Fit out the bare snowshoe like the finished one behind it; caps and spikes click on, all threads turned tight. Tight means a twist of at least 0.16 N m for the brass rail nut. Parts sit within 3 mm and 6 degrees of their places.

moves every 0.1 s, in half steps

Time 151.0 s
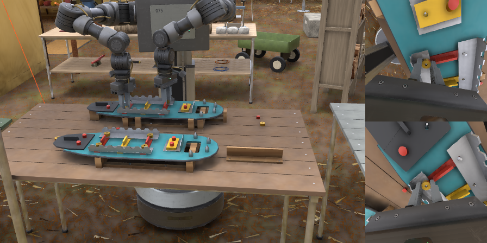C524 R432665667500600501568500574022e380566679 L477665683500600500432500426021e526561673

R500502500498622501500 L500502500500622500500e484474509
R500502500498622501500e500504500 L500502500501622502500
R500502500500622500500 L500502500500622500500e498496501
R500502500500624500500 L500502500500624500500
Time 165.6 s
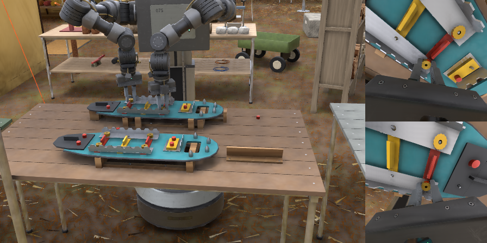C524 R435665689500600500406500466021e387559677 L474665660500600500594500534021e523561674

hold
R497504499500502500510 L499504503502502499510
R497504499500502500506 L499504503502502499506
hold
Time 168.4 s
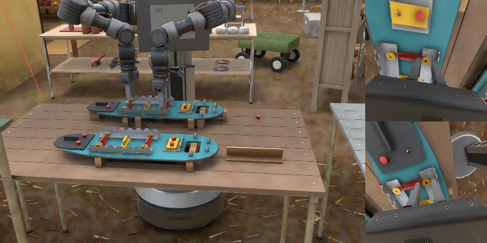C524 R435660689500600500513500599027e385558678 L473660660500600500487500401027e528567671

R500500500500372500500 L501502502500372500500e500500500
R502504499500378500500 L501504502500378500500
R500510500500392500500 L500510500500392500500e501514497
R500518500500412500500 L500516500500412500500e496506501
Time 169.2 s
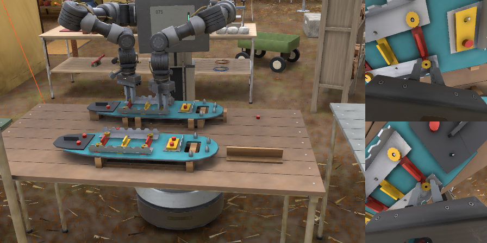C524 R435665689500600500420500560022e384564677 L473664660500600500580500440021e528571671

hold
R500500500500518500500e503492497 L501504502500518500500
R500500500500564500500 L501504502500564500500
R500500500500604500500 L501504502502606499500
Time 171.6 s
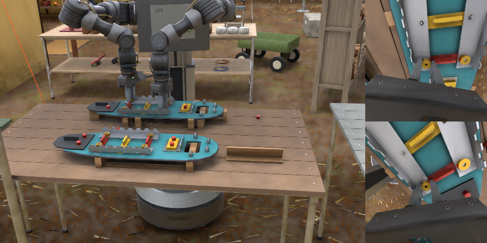C524 R435665689500600500443500418021e386561677 L474665660500600500556500583021e524562673

R497502499500590500500 L500506500502592499500e501512497
R497502499500566500500 L500506500502568499500
R497502499501552502500 L500506500500554500500
R498502501500548500500e508496499 L500506500500552500500
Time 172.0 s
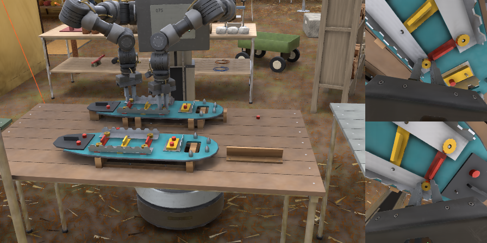C524 R435665689500600500413500451021e386561677 L474665660500600500587500550021e524562673

R498502501500544500500e533456498 L500506500502548499500
R497502499500528500500e539450498 L500506500502532499500
hold
hold
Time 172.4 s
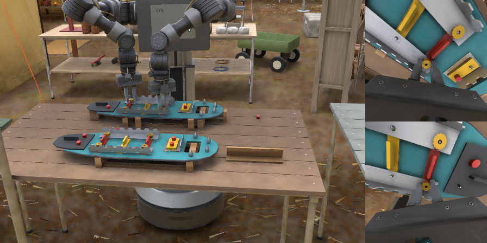C524 R435665689500600500406500467021e391554677 L474665660500600500594500534021e523560674

R497502499501500502510 L500506500500502500510
R497502499501500502506 L500506500500500500506
hold
hold
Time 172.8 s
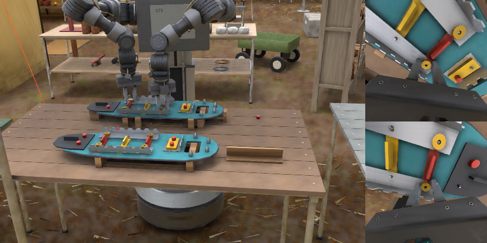C524 R435666689500600500406500467027e391554677 L474666660500600500594500534027e523561674

hold
R503490501500488500500e488502502 L501490502500492500500
R503476501500472500500e475508506 L501478502500474500500
R501472502500452500500e469514508 L500474500500452500500
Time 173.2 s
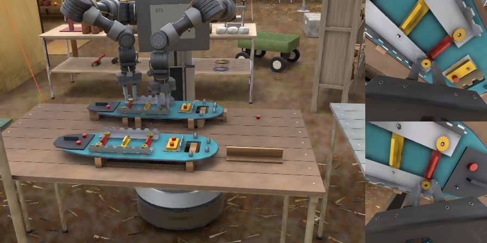C524 R435663689500600500410500456027e389555677 L474663660500600500590500544027e524560674

R500476500500432500500e479508507 L500476500500430500500
R500484500500408500500e491500505 L500484500500408500500
R500492500500388500500e492498502 L500492500500388500500
R502496499500376500500e496502501 L500498500500378500500
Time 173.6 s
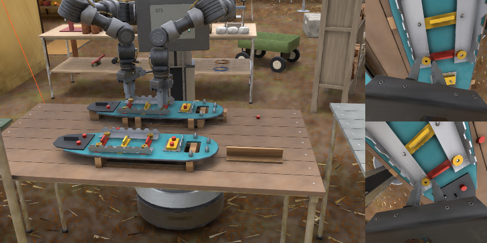C524 R435660689500600500456500410027e386556678 L474660660500600500543500590027e527562672

R500500500500372500500 L500500500499374498500
R500500500500372500500 L500500500499372498500
R501500502500372500500e502502499 L500500500500372500500e507518496
R501500502500372500500 L500500500500372500500e504508499
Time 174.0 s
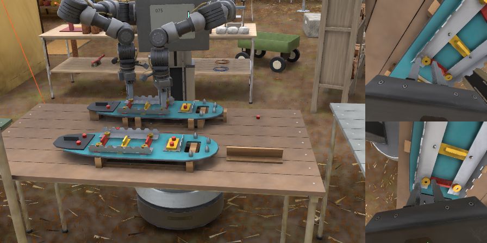C524 R435660689500600500542500409027e385557678 L473660660500600500458500591027e529568671

R500500500500372500500 L501500502499372498500e500500500
R500500500500372500500 L501500502499372498500e500500500
R500500500500372500500 L498500501499372498500e502496499
R500500500500374500500 L500502500500374500500e500500500
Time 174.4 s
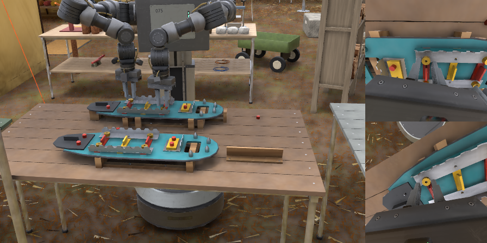C524 R435660689500600500597500474027e385557678 L473660660500600500403500526027e528568671

R500500500500372500500 L500500500500372500500e502502499
R500500500500372500500 L502500499499372498500e502498499
R500500500500372500500 L500500500499372498500e502500499
R500500500500372500500 L500500500499372498500e498498501
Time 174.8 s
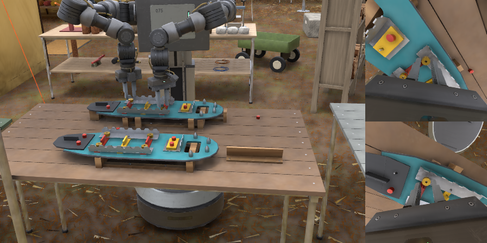C524 R435660689500600500581500558027e385558678 L473660660500600500419500442027e528568671

R500500500500372500500 L501500502500372500500e500500500
R500500500500374500500 L500500500500374500500e502500499
R500500500500374500500 L500500500500374500500e500500500
R501500502500374500500 L500500500499372498500e502502499
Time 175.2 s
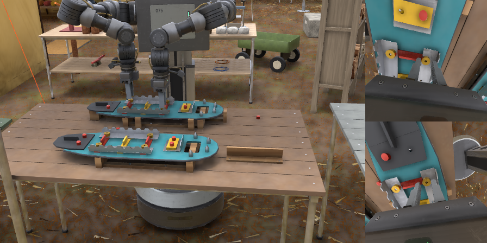C524 R435660689500600500518500598027e384559678 L474660660500600500482500402027e529568671

R501500502500372500500 L500500500499372498500e500498500
R500506500500382500500 L501506502500382500500
R500512500500398500500 L500512500500398500500e500502500
R500520500500418500500 L500520500500418500500e497512499
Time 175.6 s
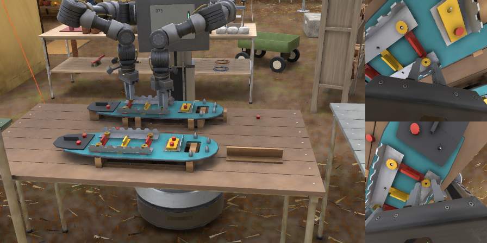C524 R435662689500600500436500577027e384561678 L474662660500600500565500424027e529569671

R500524500500440500473 L500524500499440498473e494514500
R500522500500462500500 L501520502500464500500e501518497
L501514502500484500500e498514501
hold
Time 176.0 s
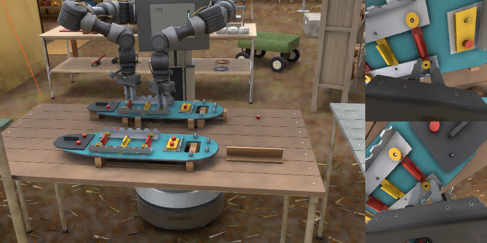C524 R435664689500600500420500560021e384564677 L474665660500600500580500440021e528571671

hold
R500504500500532500500 L500504500500532500500
R500506500500578500500 L500504500500578500500
R500506500500614500500e499500498 L500504500500614500500
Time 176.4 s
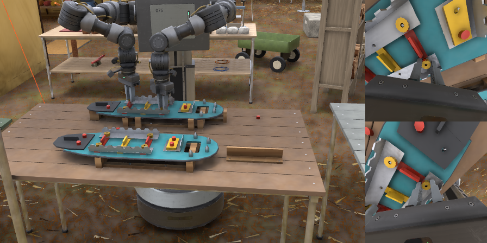C524 R435664689500600500443500582021e384564677 L474665660500600500557500418021e528570671

R500506500500628500500 L500506500500628500500
R500508500500632500500 L500506500500632500500e486464509
R500508500500632500500e504502499 L500506500502632499500
R499508498499630498500e502500499 L500506500502630499500e489482506
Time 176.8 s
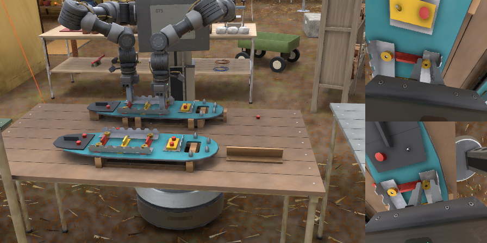C524 R435664690499600500527500596021e385564677 L473665660500600500473500404021e525563673

R499508498499630498500 L500506500500630500500e496496501
R499508498500632500500 L500506500500632500500e498500501
R499508498500632500500 L500506500500632500500e500502500
R499508498500632500500 L500506500502630499500e504504499
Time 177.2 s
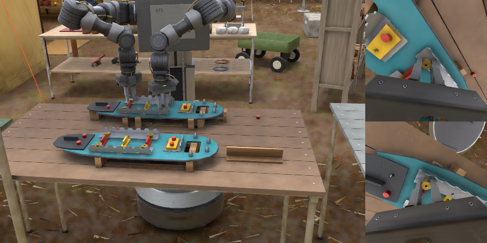C524 R435664690500600500592500540021e385563677 L473665660500600500408500460021e524562673

R499508498500632500500 L500506500502632499500e502502499
R499508498500630500500 L500506500502630499500e500500500
R499508498500630500500 L500506500502630499500e499508498
R499508498500632500500 L500506500502632499500
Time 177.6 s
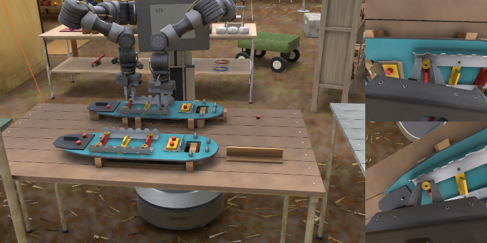C524 R435664690500600500589500454021e385562677 L473665660500600500411500545021e524563673

R499508498500632500500 L500506500502632499500e498500501
R497508499500630500500 L500506500500630500500e502504499
R497508499500630500500 L500506500502630499500e502504499
R497508499500630500500 L500506500502630499500e500502500
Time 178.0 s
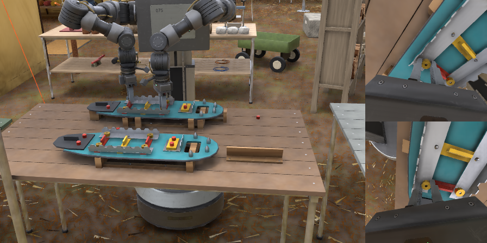C524 R435664690500600500522500402021e385562677 L473665660500600500478500597021e524562673

R497508499500632500500 L500506500502632499500e504502499
R497508499500632500500 L500506500502632499500e504502499
R497508499500632500500 L500506500502632499500e500502500
R497508499500608500500 L500506500502608499500
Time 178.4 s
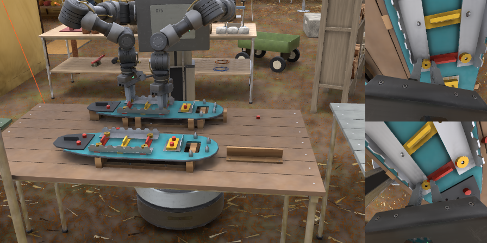C524 R435664689500600500439500421021e385562677 L473665660500600500561500580021e524562673

R497508499500574500500 L500506500502574499500e504504499
R497508499500546500500 L500506500502546499500
R498508501500536500500 L500506500502536499500e501510497
R498508501500534500500 L500506500500534500500
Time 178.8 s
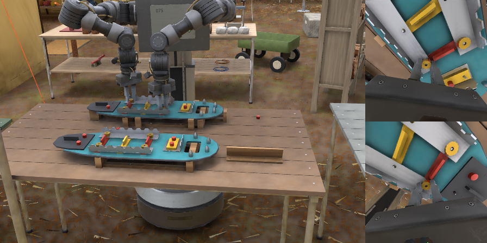C524 R435664689500600500417500444021e385562677 L473665660500600500583500556021e524563673

R498508501500534500500 L500506500500534500500
R498508501502532499500e508500499 L500506500502534499500
R501508502502532499500e541454496 L500506500502534499500
R498508501502526499500e564426496 L500506500500526500500
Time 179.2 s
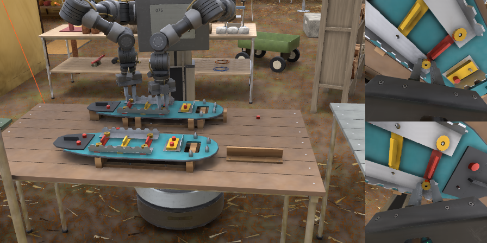C524 R435665689500600500407500462021e388558677 L473665660500600500593500537021e524561673

R497506499501516502500 L500506500500514500500
hold
hold
hold
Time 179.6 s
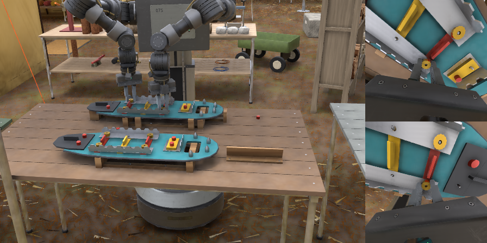C524 R435665689500600500406500466021e394551677 L473665660500600500594500534021e523561673

R497504499500502500510 L500506500500502500510
R497504499500502500506 L500506500502502499506
hold
hold
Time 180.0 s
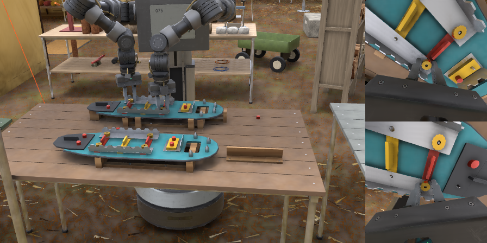C524 R435665689500600500406500467027e393552677 L473666660500600501594499534027e523562673

R503492501500492500500e494500502 L503490501498492501500
R503480503500476500500e478506505 L503478501498476501500
R503474501500454500500e464522507 L500472500500454500500
R498478501500432500500e458532507 L497476499500432500500
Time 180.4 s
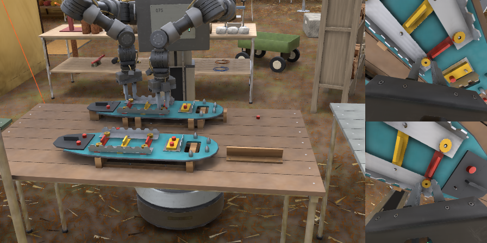C524 R435662689500600500415500447027e390553677 L474662660500600500585500553027e525560673

R497486499500410500500e470524505 L499484498500410500500
R500492500501390502500e485508500 L500492500500392500500
R503496501501378502500e497502499 L503496501500378500500
R503498501501374502500 L503500501499374498500
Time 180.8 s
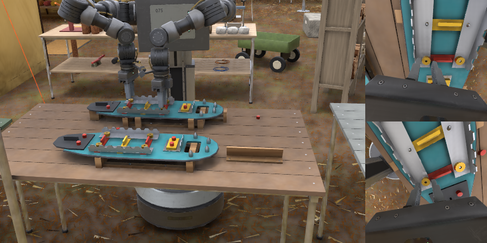C524 R435660689500600500475500403027e386556678 L474660660500600500525500597027e527564672

R500500500500372500500 L500500500499372498500
R500502500500372500500e498502501 L498502501500372500500e503516495
R498502501500374500500 L500500500500372500500e504504499
R500500500500372500500 L500500500500372500500e500500500
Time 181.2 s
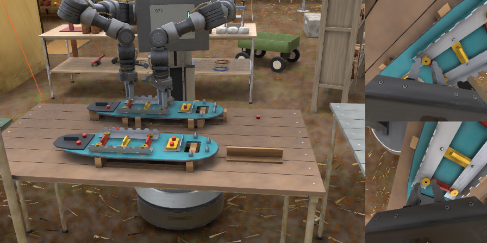C524 R435660689500600500558500419027e386557678 L473660660500600500441500581027e529567671

R502498499500372500500 L501500502500372500500e498500501
R502500499500372500500 L500500500500372500500e500502500
R500500500500372500500 L500500500499374498500e498498501
R498500501500372500500 L500500500499372498500e502500499
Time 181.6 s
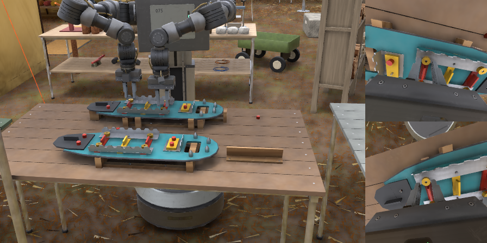C524 R435660689500600500600500493027e385558678 L474660660500600500400500507027e529568671

R498500501500372500500 L501500502499372498500e498498501
R500500500500372500500 L501500502500372500500e500500500
R502500499500372500500 L500500500500374500500e500500500
R500500500500372500500 L500500500500372500500e500500500
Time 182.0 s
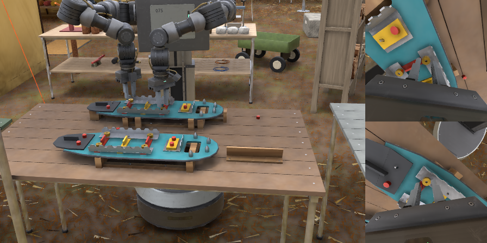C524 R435660689500600500569500573027e384558678 L473660660500600500431500427027e529568671

R500500500500372500500 L500500500500372500500e502502499
R501500502500372500500 L500500500499372498500e498498501
R501502502500372500500 L500502500499372498500e500500500
R500502500500372500500 L500500500500372500500e498500501
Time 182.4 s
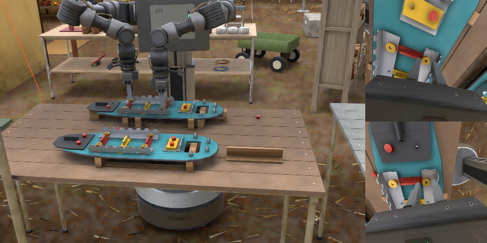C524 R435660689500600500487500599027e384559678 L473660660500600500513500401027e528568671

R500504500500380500500 L500504500500380500500
R500510500500396500500 L500512500500396500500e499510498
R500518500501416502500 L501520502500416500500e497510499
R500526500500438500500 L500524500500438500500
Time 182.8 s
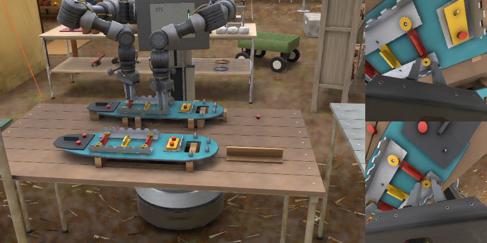C524 R435663689500600500428500569027e384562678 L473663660500600500572500430027e528569671

R501524502500460500473 L501524502500460500473
R500512500500482500500 L500512500500482500500
L500502500
L500498500500500500500
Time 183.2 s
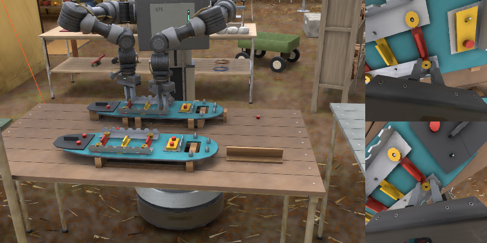C524 R435665689500600500420500560022e384565677 L473665660500600500580500440021e528572671

hold
hold
R501500502500526500500 L500500500500526500500
R501500502500574500500e504494501 L500500500500574500500
R501500502500612500500 L500500500500612500500e489470506
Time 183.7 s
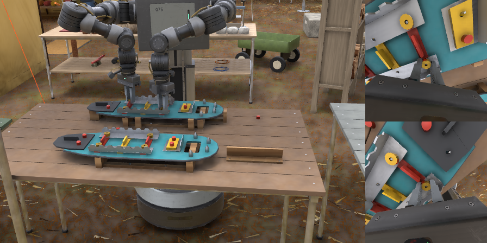C524 R435665689500600500434500575021e384565677 L473665660500600500566500425021e528571671

R500502500500626500500 L502502499500626500500
R502502499500628500500 L502502499500626500500
R500502500500630500500 L502502499500628500500e486462509
R500502500500628500500 L502502499500628500500e487476506
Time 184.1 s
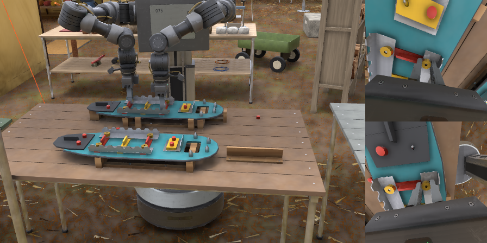C524 R435665690500600500515500599021e384565677 L473665660500600500485500401021e525565672

R499502498500628500500 L502502499500628500500
R499502498500630500500e504496499 L502502499500628500500e499498503
R499502498498630501500 L502502499500630500500e502502499
R499502498498630501500 L502502499500630500500e502502499
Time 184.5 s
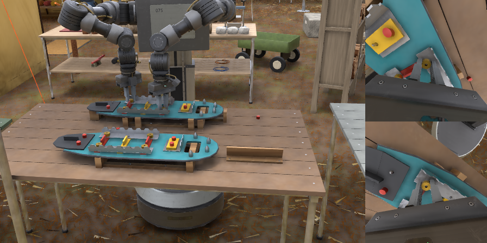C524 R435665690500600500586500550021e385564677 L473665660500600500414500450021e524563673

R499502498498626501500 L501502497500628500500e500500500
R499502498500628500500 L501502497500628500500e504502499
R499502498500628500500 L501502497502626499500e504502499
R499502496500628500500 L499502498502626499500e500500500
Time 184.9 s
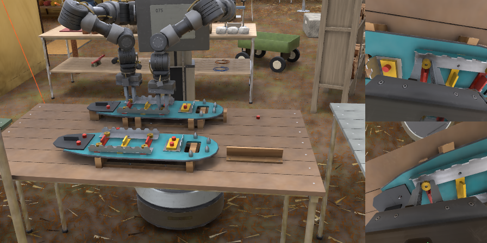C524 R435665690500600500594500465021e385563677 L474665660500600500406500535021e524563673

R499502496500628500500 L499502498500628500500e502502499
R497502499500628500500 L499502498501628502500e504502499
R497502499500626500500 L499502498501628502500e502500499
R497502499500626500500 L499502498500628500500e504500499
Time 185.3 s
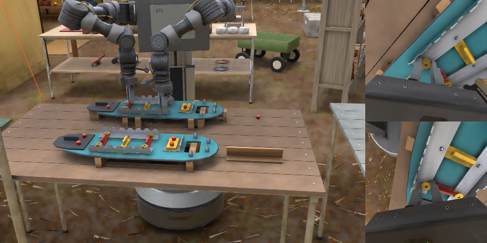C524 R435665690500600500534500406021e385563677 L474665660500600500466500594021e524563673

R497502499500630500500 L500502500500630500500e498500501
R497502499501630502500 L500502500500628500500e498498501
R497502499501630502500 L500502500500628500500e500500500
R497502499500608500500 L500502500500608500500
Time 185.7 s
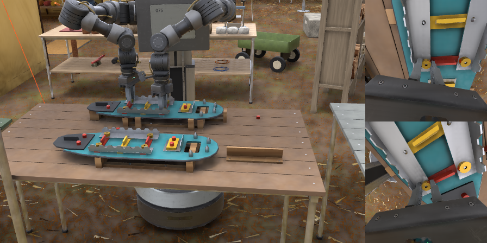C524 R435665689500600500448500414021e386562677 L474666660500600500552500586021e524562673

R498502501500574500500 L500502500500574500500e498500501
R498502501500544500500 L500502500500544500500
R498502501500532500500 L500502500500532500500e505512496
R498502501500530500500 L500502500500530500500
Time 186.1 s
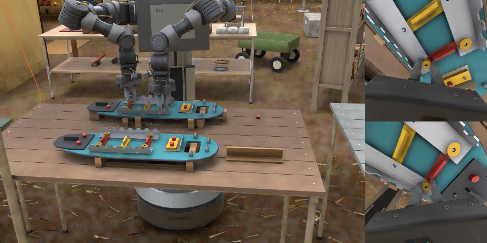C524 R435665689500600500419500441021e386563677 L474666660500600500581500559021e524562673

R498502501500530500500 L500502500500530500500
R498502501500530500500 L500502500500530500500
R501504504500530500500e526468496 L500502500500530500500
R499502503500526500500e558422496 L500502500500528500500
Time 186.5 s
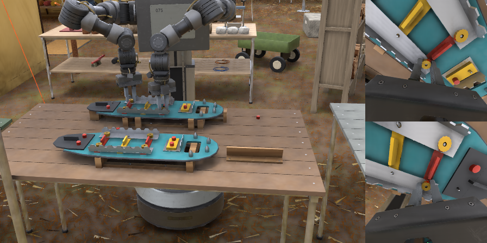C524 R435665689500600500408500460021e387561677 L474666660500600500592500540021e524562673

R498502501501516502500e556430497
hold
L500502500502500499500
R498502501500500500500
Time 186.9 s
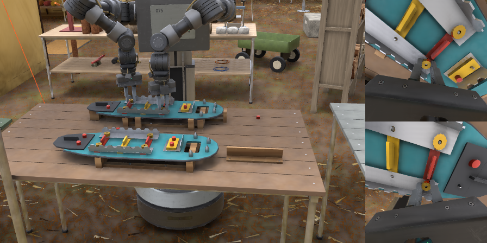C524 R435665689500600500406500467021e394552677 L473666660500600500594500533021e523561673

hold
R498502501500500500510 L500502500500498500510
R498502501500498500506 L500502500500498500506
hold
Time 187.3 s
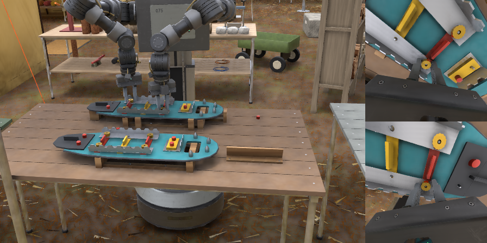C524 R435666689500600500406500467031e393552677 L474666660500600500594500533031e523562673

L500500500500500500500
R500498500
R503488501500488500500e492496502 L501488502500488500500
R503474501500472500500e477502507 L500474500500470500500
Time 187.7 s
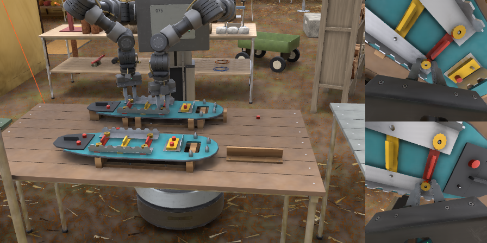C524 R435665689500600500407500464027e393552677 L474665660500600500594500535027e524561673

R500470500500448500500e459520509 L500470500500448500500
R498476501500428500500e463528508 L500476500500428500500
R498486501500406500500e478520505 L500486500500406500500
R500494500501388502500 L500492500499388498500
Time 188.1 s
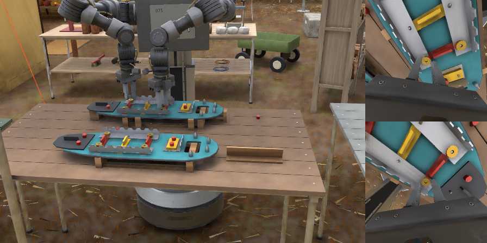C524 R435660689500600500433500426027e386556678 L473660660500600500567500574027e526561673

R502496499501378502500 L500498500499378498500
R502498499500374500500 L500500500500374500500
R500500500500374500500e498502501 L500500500500374500500e510524493
R500502500500372500500 L500500500500372500500e506510498
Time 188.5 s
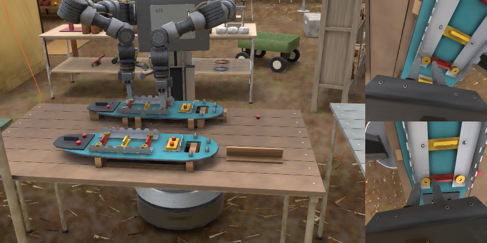C524 R435660689500600500512500401027e385557678 L474660660500600500488500599027e529567671

R500500500500372500500 L501500502499372498500e498498501
R501500502500374500500 L501500502499374498500e502500499
R500498500500372500500 L500498500499372498500e500496500
R500502500500372500500 L500500500500374500500e502502499
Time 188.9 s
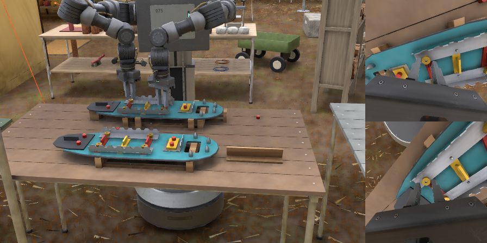C524 R435660689500600500584500446027e385557678 L474660660500600500416500554027e528567671

R500500500500372500500 L500500500500372500500e500500500
R500500500500374500500 L501500502500374500500e500500500
R500498500500374500500 L501500502499374498500e500500500
R500500500500374500500 L500500500499374498500e498498501
